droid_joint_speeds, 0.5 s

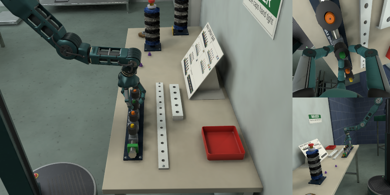R joints 27 32 54 19 -106 44, 490 -196 108, 8 -20 -98, 35 -91 22, 46, tips 0 -31 152, 27 15 152, -27 15 152. Torso joints 839. Base. Camera 143 -1209 895, 31 75 -58, 92 -40 -3

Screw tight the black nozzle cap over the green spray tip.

[-0.08, 0.02, -0.04, -0.94, -0.10, -2.15, 0.69, 0.000, 0.000, 0.000, 0.000, 0.000, 0.000, 0.000, 0.000, 0.000, 0.000, 0.000, 0.000, 0.000]
